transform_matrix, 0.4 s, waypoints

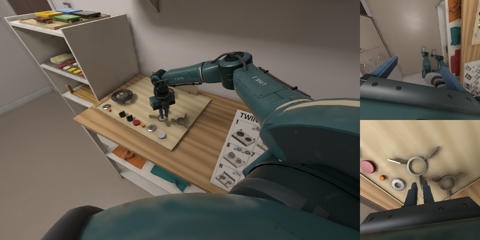R 573 -272 64, 0 0 -100, -11 -99 0, 14. L 328 296 493, 0 0 -100, 0 -100 0, 110. Base. Head -34 46. Camera 96 -46 564, 58 -39 -72, -56 -83 0
right matrix: 0.994 -0.112 0.000 0.573 -0.112 -0.994 0.002 -0.272 0.000 -0.002 -1.000 0.064; gripper: 0.014
left matrix: 1.000 0.000 0.001 0.328 0.000 -1.000 0.000 0.296 0.001 0.000 -1.000 0.493; gripper: 0.110
base: 0.000 0.000 0.000
head: -0.599 0.797

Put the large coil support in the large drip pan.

right matrix: 0.994 -0.112 0.004 0.572 -0.112 -0.994 0.010 -0.271 0.003 -0.010 -1.000 0.032
